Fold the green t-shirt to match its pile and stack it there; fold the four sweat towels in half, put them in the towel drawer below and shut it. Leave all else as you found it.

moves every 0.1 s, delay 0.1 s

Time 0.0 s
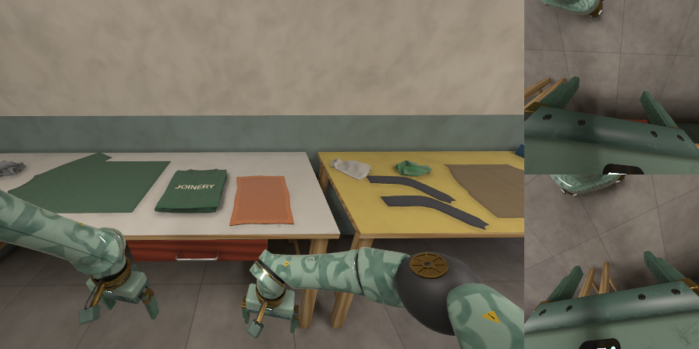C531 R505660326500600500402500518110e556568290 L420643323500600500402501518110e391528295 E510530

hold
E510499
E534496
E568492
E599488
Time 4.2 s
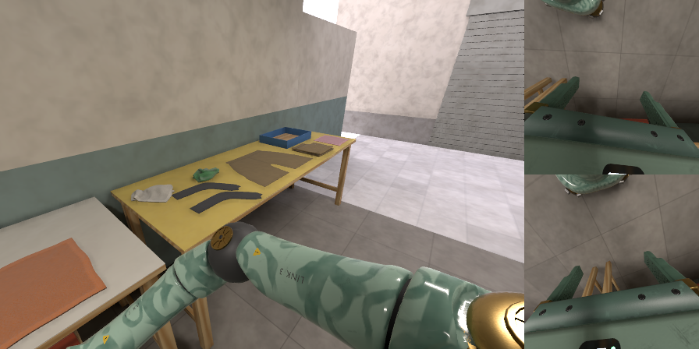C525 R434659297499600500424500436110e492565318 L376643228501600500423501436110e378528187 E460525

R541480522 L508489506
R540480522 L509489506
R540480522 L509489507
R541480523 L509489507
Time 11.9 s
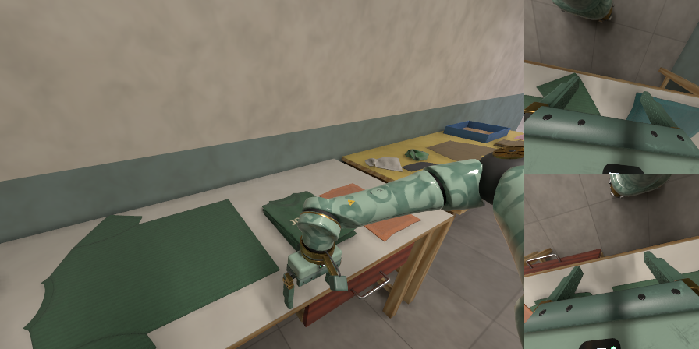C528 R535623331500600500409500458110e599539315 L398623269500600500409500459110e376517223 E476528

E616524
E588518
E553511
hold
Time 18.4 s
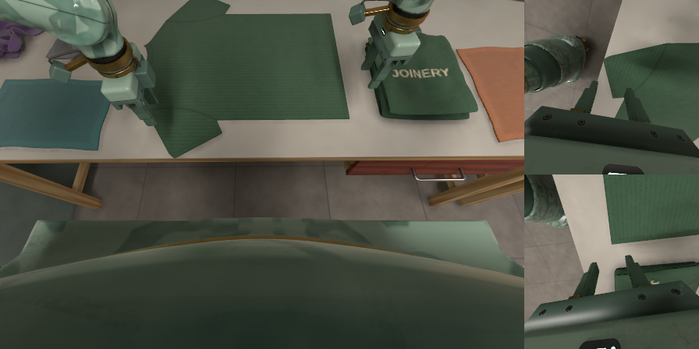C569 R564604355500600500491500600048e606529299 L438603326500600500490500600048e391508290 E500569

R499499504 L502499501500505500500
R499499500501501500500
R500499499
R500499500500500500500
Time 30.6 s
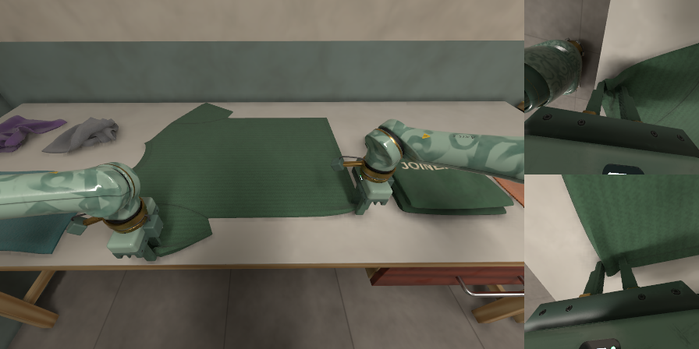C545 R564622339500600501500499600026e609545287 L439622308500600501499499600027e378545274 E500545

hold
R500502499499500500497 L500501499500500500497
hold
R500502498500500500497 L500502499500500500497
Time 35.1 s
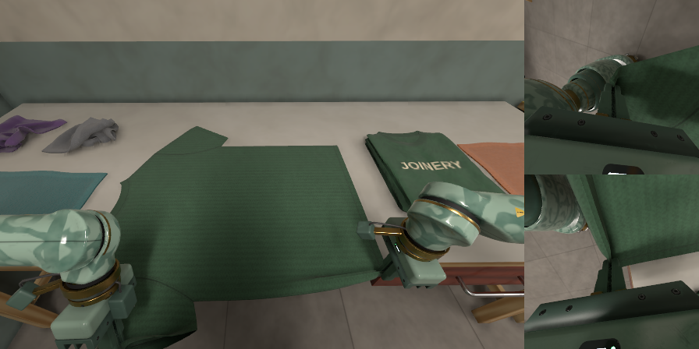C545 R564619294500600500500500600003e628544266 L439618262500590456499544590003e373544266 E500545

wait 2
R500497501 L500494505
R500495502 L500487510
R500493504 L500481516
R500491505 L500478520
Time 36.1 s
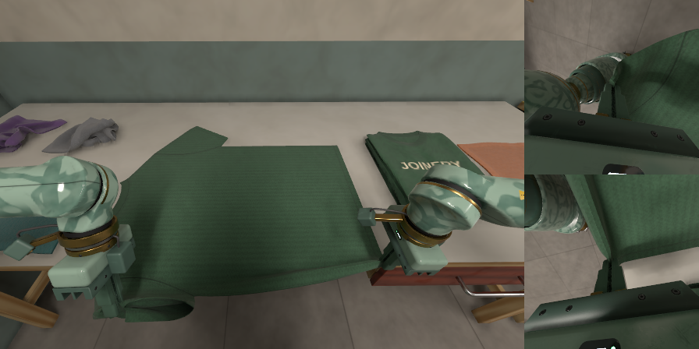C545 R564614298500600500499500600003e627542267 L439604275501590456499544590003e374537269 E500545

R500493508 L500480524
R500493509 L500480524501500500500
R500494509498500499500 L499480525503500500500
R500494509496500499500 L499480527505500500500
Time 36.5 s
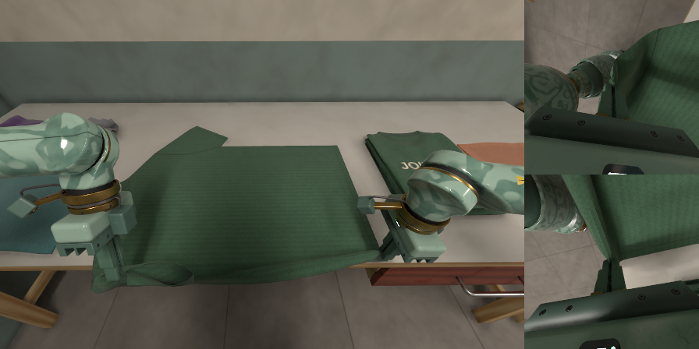C545 R564611302500600500499500600003e626540268 L439595286501590457499543590003e377532272 E500545

R500494510495500500500 L500480528506500500500
R500494510496500500500 L500481528506500500500
R500495511496500500500 L499482528507500501500
R500496511496500500500 L499484529507500501500
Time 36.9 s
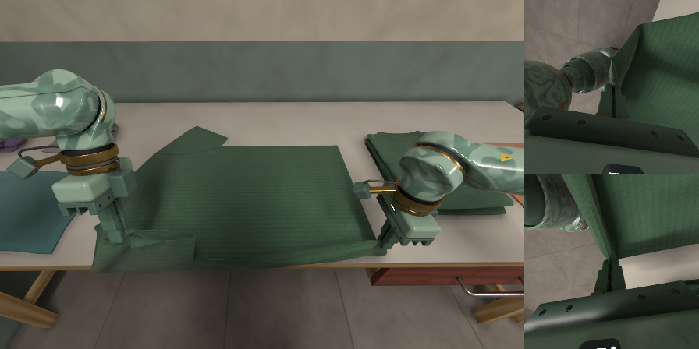C545 R564609306500600494500506600003e624539272 L439588297501593464499536593003e379527274 E500545

R500497511495500500500 L499489530506500500500
R500497511495500500500 L500493530506500500500
R500499511496500500500 L499499530506500500500
R500501511496500500500 L499504530506500500500
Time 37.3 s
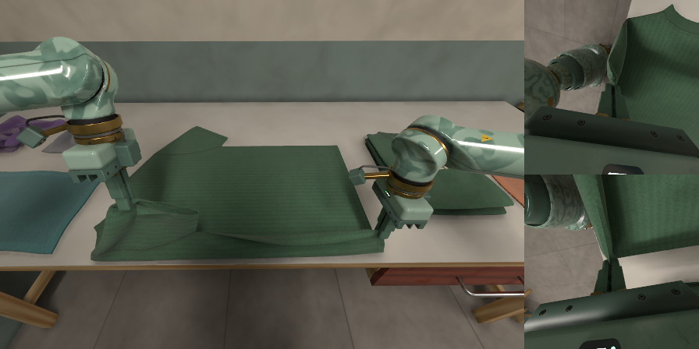C545 R564608312500599486500514599003e621538276 L439583312500597474499526597003e383524277 E500545

R499503511496500500500 L499509530505500500500e510503511
R500504511496500500500e491499510 L499513531505500500500
R500505510496500500500 L499515531505500501500
R500505510497500500500 L499517530505500501500
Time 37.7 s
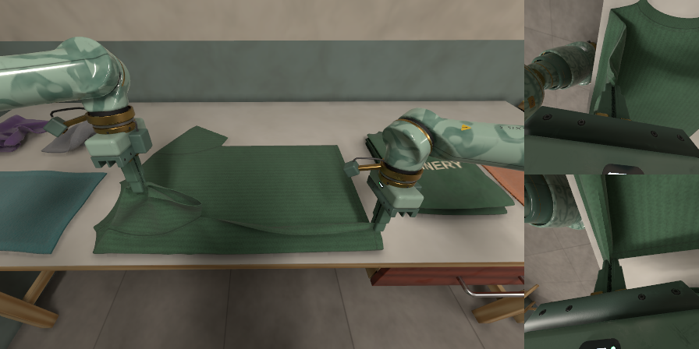C545 R564609316500598480500520598003e617537280 L439586323500598479499521598003e387526282 E500545

R500506509496500500500 L499518528505500500500
R500506509496500500500 L499518526504500500500
R500506508496500500500 L499519524503500500500
R500506507497500500500 L499519523
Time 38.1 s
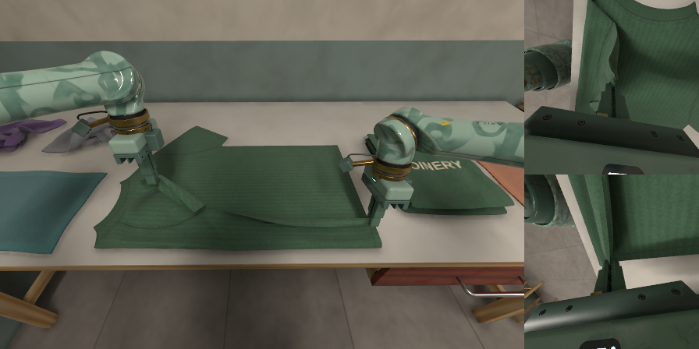C545 R564612321500596473500527596003e612538284 L439595337500599485499515599003e393531287 E500545

R500506507497500500500 L499521523
R500506506497500500500 L499523522
R500506506497500500500 L499525521
R500507506497500500500 L500525520
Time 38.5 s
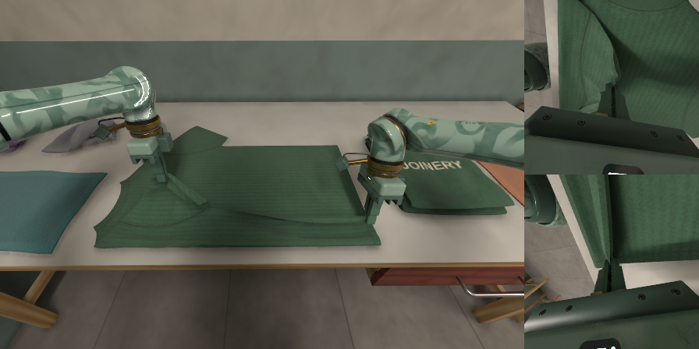C545 R564614324500595469500531595003e608540288 L438603346500599485499515599003e400538293 E500545

R500508505497500500500 L500527519
R500507504497500500500 L499527517
R500505503497500500500 L499522513
R500504501498500500500 L500515508
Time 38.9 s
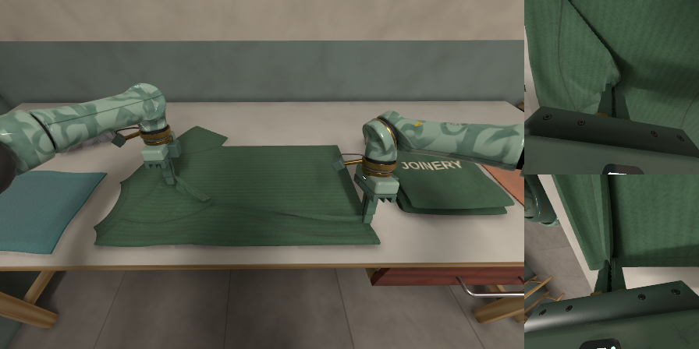C545 R564618326500594465500535594003e604542290 L438614355501599485499515599003e409546297 E500545

R500502500 L500508504501500501500
hold
L500500500501500500500
hold
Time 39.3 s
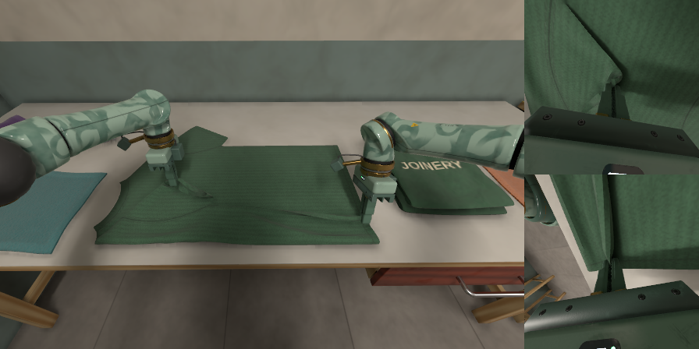C545 R564619327500593463500537593003e603543291 L438619357500599486499514599003e412549298 E500545

hold
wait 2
R500499504503500500540 L499499504500500500540
R500498509506500500540 L499499508500500500540
R501498511508500500540 L500499510501500500540
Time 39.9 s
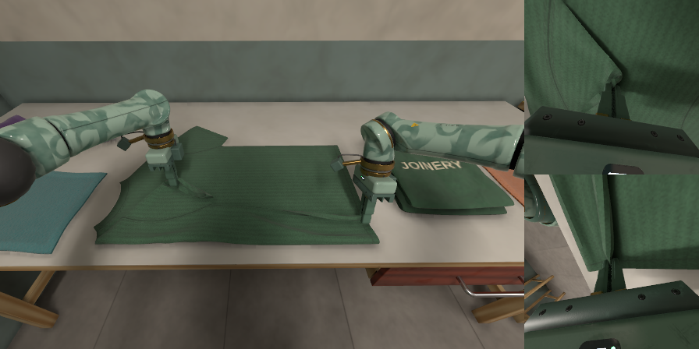C545 R564619328500594465500535594006e603543291 L438619358500599486499514599006e413549299 E500545

R500498511508500500512 L500499510501500500512
R500499506505500500500
R500499502
hold
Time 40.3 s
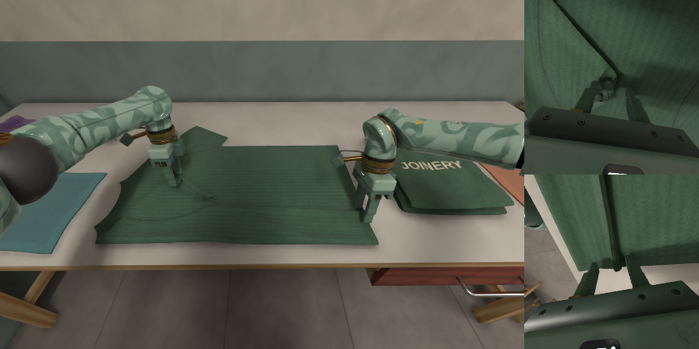C545 R564618332500597474500526597048e604542290 L438619361501599486499514599048e418550300 E500545

hold
hold
R500500499
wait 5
R500499499
hold
hold
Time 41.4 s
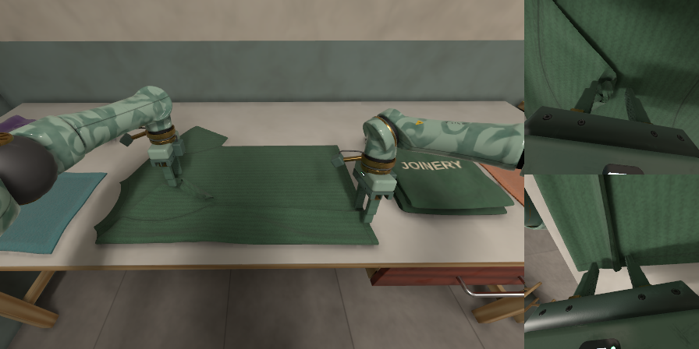C545 R564618332500597474500526597048e605542290 L438619361500599486499514599048e418550300 E500545

R500501500504500500500 L500500501503500501500
R500503502508500500500 L500500503506500501500
R501503504512500500500 L500500505510500500500
R501503506515500500500 L500501507512500500500
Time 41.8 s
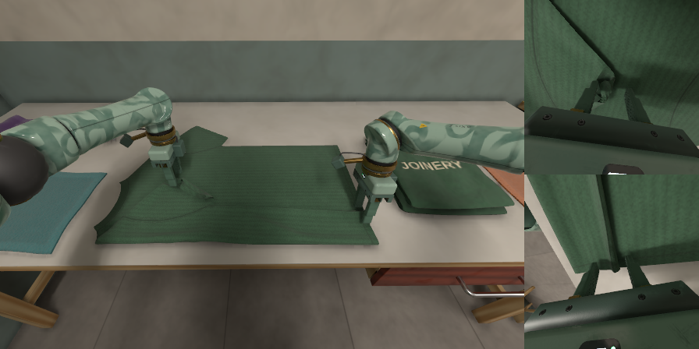C545 R564619333500598482500518598048e606543289 L438619363500600493499507600048e416549299 E500545

R500502508514500500500 L500500510511500500500
R499500509511500500500 L500499512510500500500
R499500513508500500500 L500500516509501500500
R500500516506500500500 L499499519507500500500e508499503
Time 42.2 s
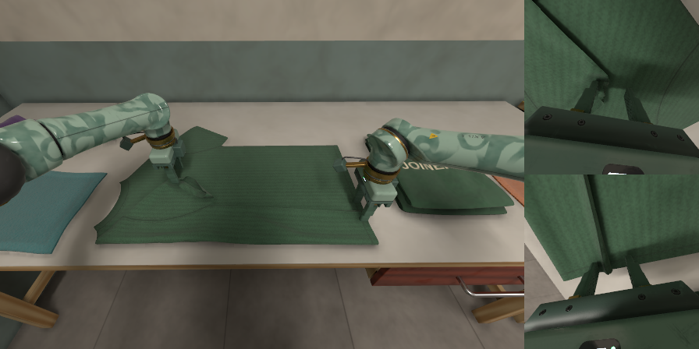C545 R564620337500600501500499600048e611543286 L438619367500600509499491600048e409549297 E500545

R500500519505500500500 L499499521506500500500
R500499520504500500500 L500498521506500500500
R500499518504500500500 L500498517506500500500
R500498515504500500500 L499497514506500500500
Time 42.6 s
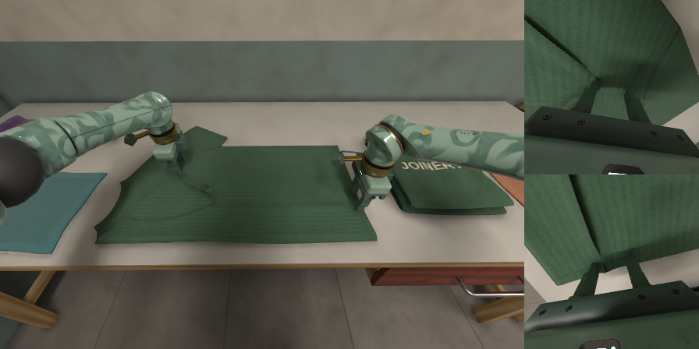C545 R564620344500600507500493600048e609544287 L438619376500599517499483599048e414550299 E500545

R500495512503500500500 L500495509506500500500
R500491510502500500500 L501493506505500500500
R500487509502500500500 L499489505505500501500
R500485508 L500485504505500500500
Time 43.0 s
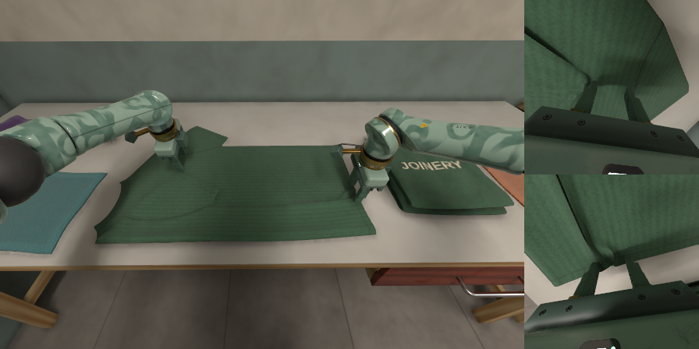C545 R564617350500599512500488599048e607544289 L438617381500597525499475597048e415549299 E500545

R500481507501500500500 L500481503505500500500
R500479506502500500500 L500481503505500500500
R500483504 L500484502504500500500
R500488502 L500488500503500500500
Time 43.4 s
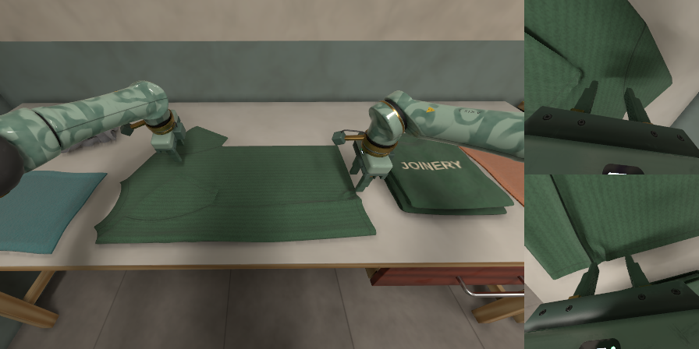C545 R564610354500599514500486599048e606540289 L438609382500595533499467594048e411546298 E500545

R500493500 L500494500
hold
hold
hold
hold
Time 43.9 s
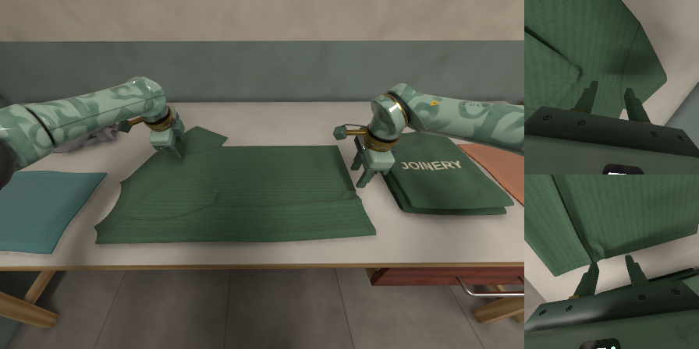C545 R564607354500599514500486599048e606539289 L438607383500594534499466594048e409544297 E500545

L500499499 B502500500
B504500500
B505500500
B507500500
B509500500
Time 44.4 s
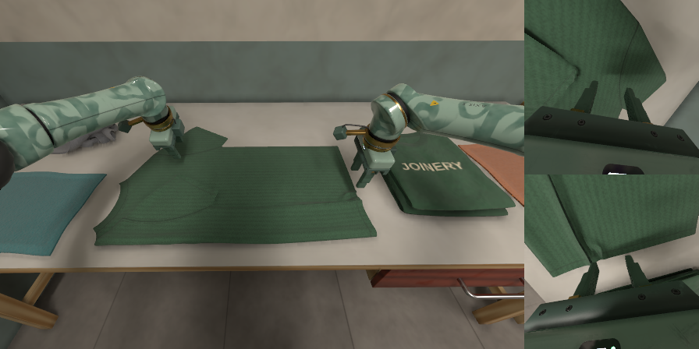C545 R564607354500599514500486599048e606539289 L438607382500594534499466594048e409544298 E500545

B511500500
B512500500
B513500500
B515500501
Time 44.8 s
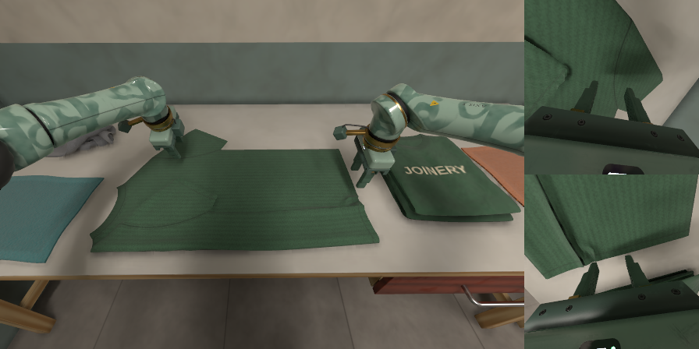C545 R564607354500599514500486599048e606539290 L438607382500594534499466594048e409544298 E500545

B516500501
B517500500
B518500500
B520500500
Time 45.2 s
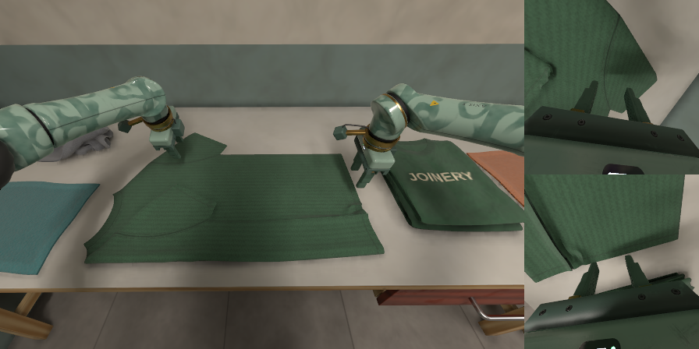C545 R564607354500599514500486599048e607539290 L438607382500594534499466594048e409544298 E500545

B520500500
B520500501
B521500501
B521500500
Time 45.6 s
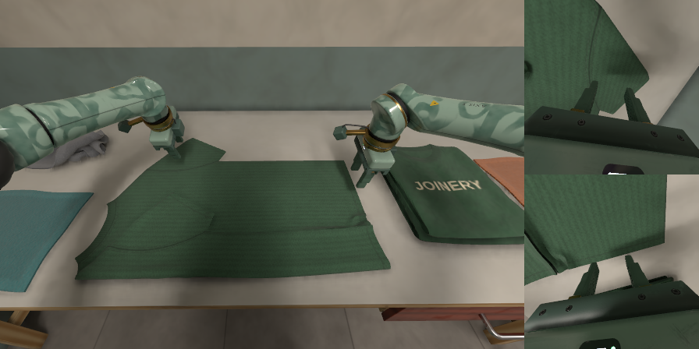C545 R564607354500599514500486599048e606539289 L438607382500594534499466594048e409544297 E500545

B521500500
B521500500
B521500501
B520500501
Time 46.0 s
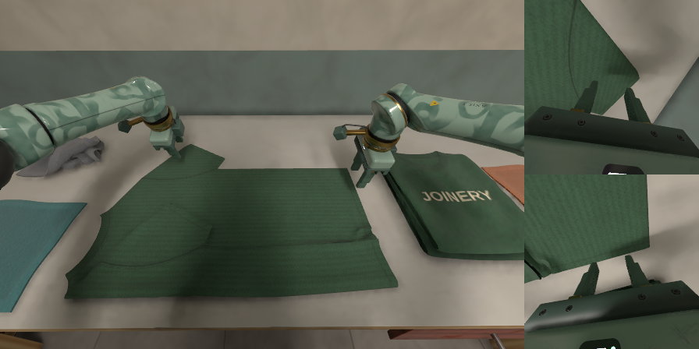C545 R564607354500599514500486599048e606539289 L438607382500594534499466594048e409544297 E500545

B519500500
B519500500
B518500500
B517500500
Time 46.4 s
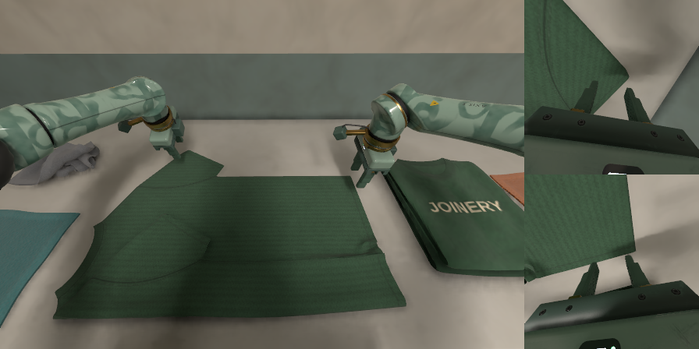C545 R564607354500599514500486599048e606539290 L438607382500594534499466594048e409544298 E500545

B516500500
B514500501
B513500501
B511501500
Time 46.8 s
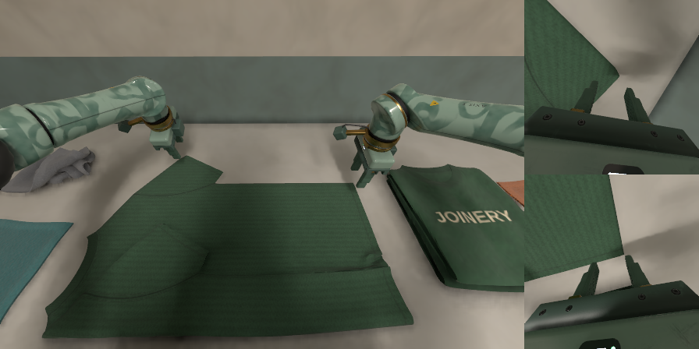C545 R564607354500599514500486599048e606539289 L438607382500594534499466594048e409544297 E500545

B510501500
B508500500
B507499500
B505500500
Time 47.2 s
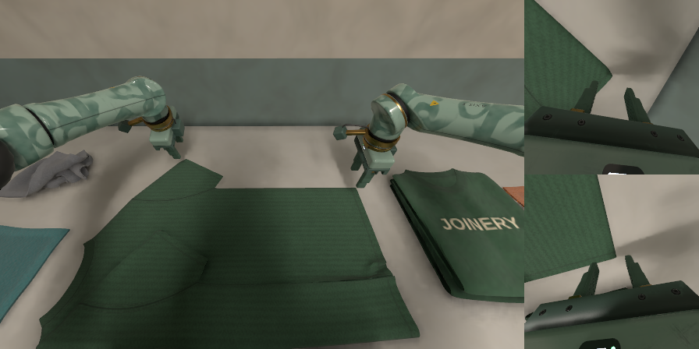C545 R564607354500599514500486599048e607539290 L438607382500594534499466594048e409544298 E500545

hold
hold
hold
hold
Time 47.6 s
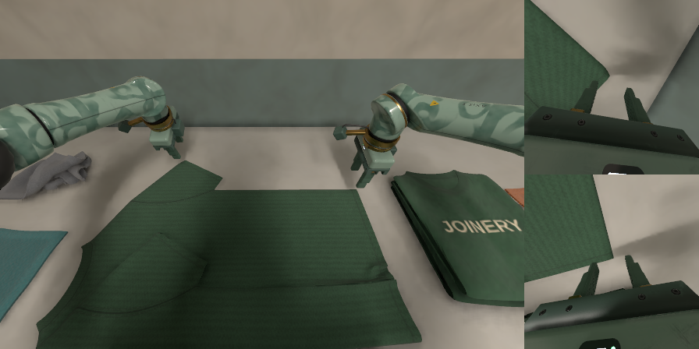C545 R564607354500599514500486599048e607539289 L438607382500594534499466594048e409544297 E500545

hold
hold
hold
R500499499500500500494 L500499499500500500494
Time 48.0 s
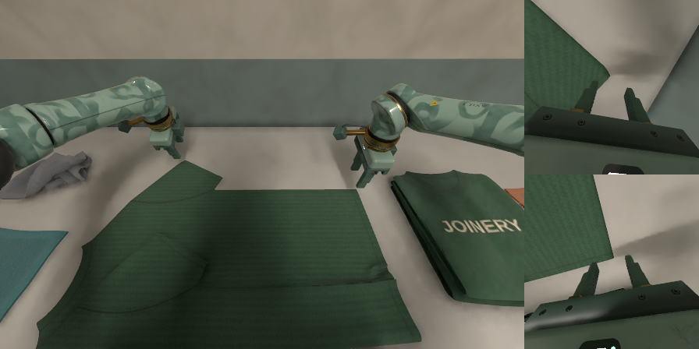C545 R564607354500599514500486599048e606539289 L438607382500594534499466594048e409544297 E500545

R500500499499500500500 L502500498499503503500
R500500498498500500500 L505500497497506505500
R500501497498500500500 L507501496495509508500
R500503496497500500500 L508503494494512510500
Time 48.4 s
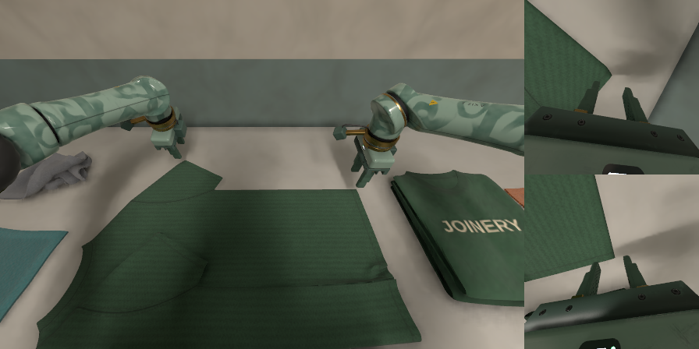C545 R564607353500599512500488599042e606539289 L440607382497595532507469595042e411544298 E500545

R500505496496500500500 L507505494494512511500
R500506497496500500500 L506507495494512511500
R500508497497500500500 L505508496493513511500
R500509497497500500500 L504509496493512511500
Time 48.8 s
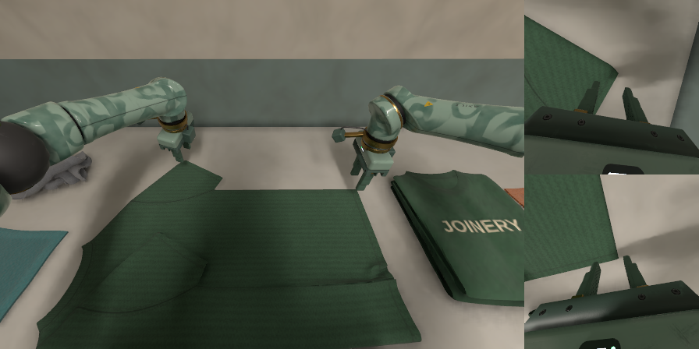C545 R564610352500600507500493600042e605539290 L442610380487596525526479594042e418545301 E500545

R500510497496500500500 L503510496494512511500
R500511497497500500500 L501511497494512511500
R500513498498500500500 L500512498495510509500
R500514499498500500500 L500513499497507507500
